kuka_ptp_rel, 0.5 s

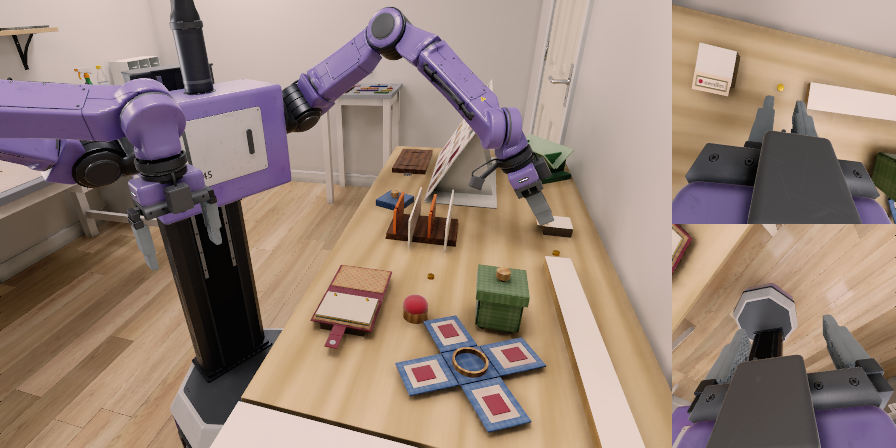R joints 152 58 47 130 -30 -99 88, 368 -210 977, 0 0 -100, 0 -100 0, 94. L joints 137 29 8 84 -55 -40 70, 651 434 896, 44 27 -85, 53 -85 0, 26. Torso joints 658. Base. Camera 961 -382 1303, -68 56 -47, 66 75 -5

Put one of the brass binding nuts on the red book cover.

R: PTP_REL {A1 0.00, A2 0.03, A3 -0.01, A4 0.05, A5 -0.04, A6 0.02, A7 0.02}
L: PTP_REL {A1 -6.76, A2 0.04, A3 0.02, A4 -5.51, A5 -2.37, A6 5.28, A7 -1.67}
